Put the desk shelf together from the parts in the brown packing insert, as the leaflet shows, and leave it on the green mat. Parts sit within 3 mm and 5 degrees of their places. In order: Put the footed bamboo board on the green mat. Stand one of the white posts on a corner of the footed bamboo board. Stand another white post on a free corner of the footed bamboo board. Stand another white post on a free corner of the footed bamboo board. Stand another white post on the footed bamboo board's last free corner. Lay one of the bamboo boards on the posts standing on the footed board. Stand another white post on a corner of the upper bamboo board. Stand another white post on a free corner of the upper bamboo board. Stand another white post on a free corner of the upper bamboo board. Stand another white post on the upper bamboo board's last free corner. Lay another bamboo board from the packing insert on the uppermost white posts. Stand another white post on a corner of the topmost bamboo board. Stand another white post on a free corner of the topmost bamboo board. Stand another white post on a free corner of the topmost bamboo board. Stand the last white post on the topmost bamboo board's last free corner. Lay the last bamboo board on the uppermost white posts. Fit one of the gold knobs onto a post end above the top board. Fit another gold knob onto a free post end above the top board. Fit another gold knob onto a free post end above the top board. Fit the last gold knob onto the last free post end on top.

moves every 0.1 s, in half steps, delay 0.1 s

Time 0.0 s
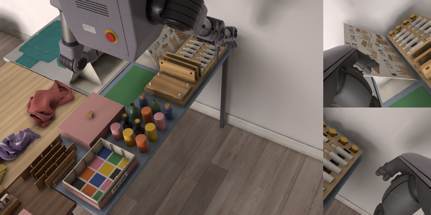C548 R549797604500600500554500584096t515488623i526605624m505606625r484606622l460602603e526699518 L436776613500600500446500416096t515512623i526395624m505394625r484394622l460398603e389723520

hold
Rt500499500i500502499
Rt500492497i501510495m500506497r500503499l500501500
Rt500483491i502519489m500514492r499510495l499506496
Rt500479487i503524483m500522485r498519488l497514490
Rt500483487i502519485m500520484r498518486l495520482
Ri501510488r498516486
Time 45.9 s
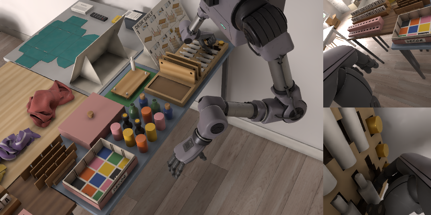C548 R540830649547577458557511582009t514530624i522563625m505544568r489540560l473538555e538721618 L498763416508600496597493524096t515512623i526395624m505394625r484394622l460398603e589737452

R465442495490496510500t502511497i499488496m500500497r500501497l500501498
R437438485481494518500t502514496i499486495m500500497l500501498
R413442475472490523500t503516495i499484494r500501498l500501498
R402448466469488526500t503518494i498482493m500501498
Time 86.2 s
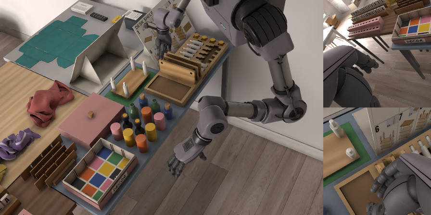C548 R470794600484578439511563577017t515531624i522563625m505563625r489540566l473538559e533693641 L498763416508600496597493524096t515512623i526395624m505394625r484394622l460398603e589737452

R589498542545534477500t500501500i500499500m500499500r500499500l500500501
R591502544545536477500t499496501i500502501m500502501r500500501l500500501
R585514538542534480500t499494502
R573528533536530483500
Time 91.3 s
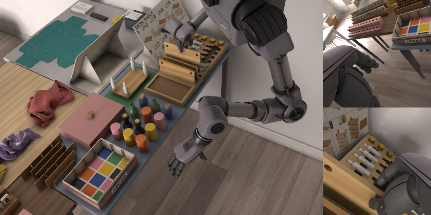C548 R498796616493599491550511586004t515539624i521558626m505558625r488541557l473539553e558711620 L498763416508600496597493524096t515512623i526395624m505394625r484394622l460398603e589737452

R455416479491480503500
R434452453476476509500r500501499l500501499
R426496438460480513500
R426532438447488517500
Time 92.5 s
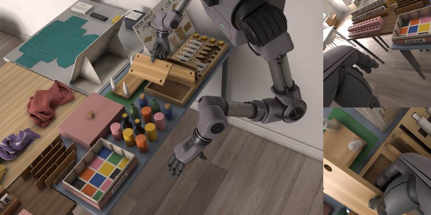C548 R459798594449543425525590535004t515539624i521558625m505558625r488543556l472540550e534696639 L498763416508600496597493524096t515512623i526395624m505394625r484394622l460398603e589737452

R470512498471538539500
R475508496476538536500
R476508495481542535500
R476508498485548533500
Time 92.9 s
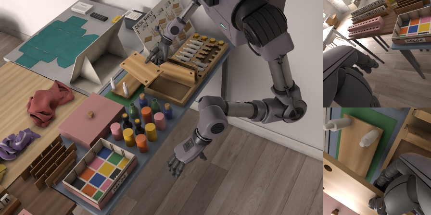C548 R451798594422510438504599510004t515539624i521558625m505558625r488543556l472540550e541706632 L498763416508600495597493524096t515512623i526395624m505394625r484394622l460398603e589737452

R482508498488546528500e529548446
R486506497492542521500e511534462
R486504500497538514500t505530485m500484491
R487504498498538513500
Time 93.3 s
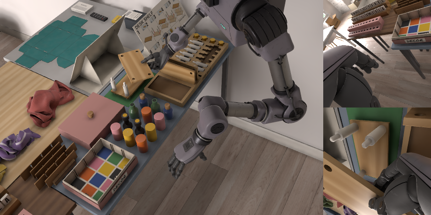C548 R446799594406489467487599505004t515539624i521558625m505558625r488543556l472540550e547716621 L498763416508600496597493524096t515512623i526395624m505394625r484394622l460398603e589737452

R480502494498548513500
R473500492498556510500
R466498490500562503500
R465498489497564497500
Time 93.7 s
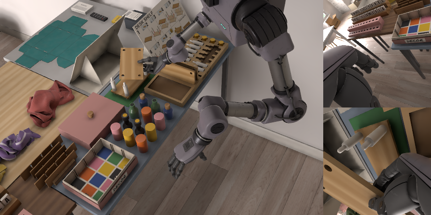C548 R441799595402481504482598511004t515539624i521558625m505558625r488543556l472540550e547725610 L498763416508600495597493524096t515512623i526395624m505394625r484394622l460398603e589737452

R462502489495562491500
R464512490493558487500
R472530491495542489500
R483542494499524493500
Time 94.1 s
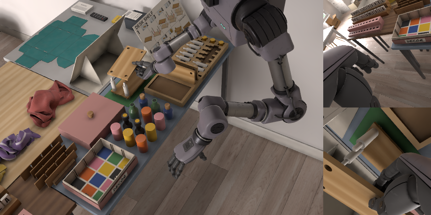C548 R435800594411488543493599513004t515539624i521558625m505558625r488543556l472540550e538735596 L498763416508600495597493524096t515512623i526395624m505394625r484394622l460398603e589737452

R494540497500510497500
R497532500
R500518500
hold
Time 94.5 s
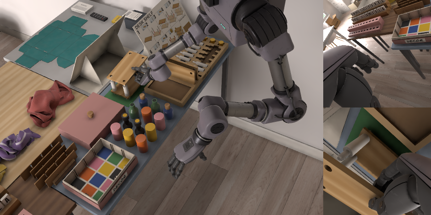C548 R433810594416491553498599513004t515539624i521558625m505558625r488543556l472540550e531739588 L498763416508600496597493524096t515512623i526395624m505394625r484394622l460398603e589737452

hold
hold
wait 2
R499500501497500500500
R499502501496502501500
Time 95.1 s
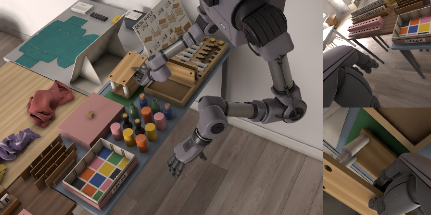C548 R433810594415492553498599512004t515539624i521558625m505558625r488543556l472540550e530739588 L498763416508600496597493524096t515512623i526395624m505394625r484394622l460398603e589737452

R499504501494502503500
R500504500494502503500
R500504500494500503500
R500504500493500501500
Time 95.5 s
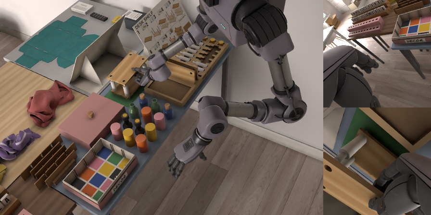C548 R433811594416493554497600508004t515539624i521558625m505558625r488543556l472540550e530739588 L498763416508600496597493524096t515512623i526395624m505394625r484394622l460398603e589737452

R499506501496502501500
R499506501
R500508500
R500510500
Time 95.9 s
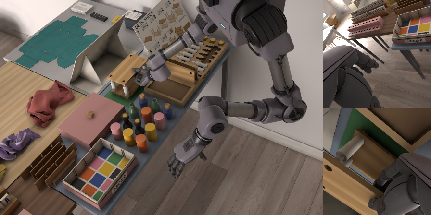C548 R433812594417494555496600505004t515539624i521558625m505558625r488543556l472540550e530739588 L498763416508600496597493524096t515512623i526395624m505394625r484394622l460398603e589737452

R500510500
R499508499
R500510500
R500510500
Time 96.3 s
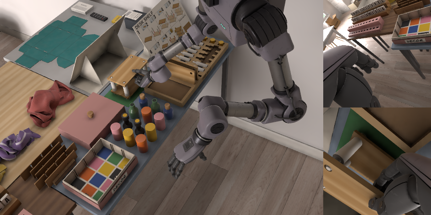C548 R433814594417494555496600505004t515539624i521558625m505558625r488543556l472540550e529739587 L498763416508600496597493524096t515512623i526395624m505394625r484394622l460398603e589737452

R500508500
R500508500
R499508501
R500510500
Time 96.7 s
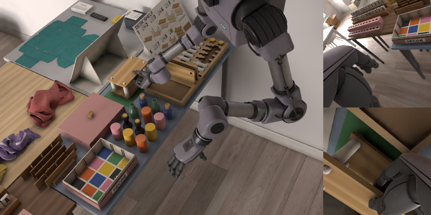C548 R433816594417494555496600505004t515539624i521558625m505558625r488543556l472540550e528740586 L498763416508600496597493524096t515512623i526395624m505394625r484394622l460398603e589737452

hold
R500500500
hold
hold
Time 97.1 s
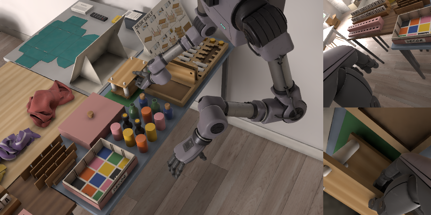C548 R433817594417494555496600505004t515538624i521557625m505557624r488543556l472540550e527740585 L498763416508600496597493524096t515512623i526395624m505394625r484394622l460398603e589737452

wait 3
Rt505529486i499482493m500485492
Rt502515495i499491497m500493497
Rt500499500i500500499m500499500
Ri500501500m500501500
hold
Rt500500499i500501500m500501499
Rt500499500i500501500m500501500
Rt500495500i501505500m500505500r500500501l500500501
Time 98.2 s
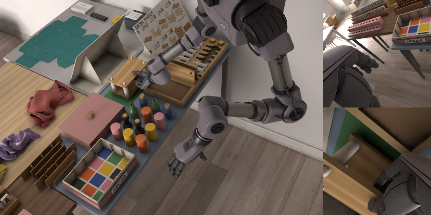C548 R433817594417494555496600505009t515536624i522560625m505559625r488543556l472540550e527740585 L498763416508600496597493524096t515512623i526395624m505394625r484394622l460398603e589737452

Rt500489500i501508500m500509500r500499505l500499504
Ri501508500m500508500r500497506l500499505
Rt500494500i500504500r500498507l500499504
Rm500501501r500499505l500499504
